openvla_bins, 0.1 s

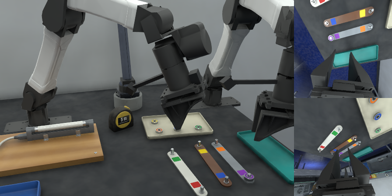R 76 60 723, 40 87 30, 28 -42 86, 28. L 253 78 678, -7 93 37, 20 -35 91, 42. Camera 434, 0 -92 -39

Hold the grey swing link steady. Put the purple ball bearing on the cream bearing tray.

145 129 136 123 118 118 95 126 136 123 127 115 123 143
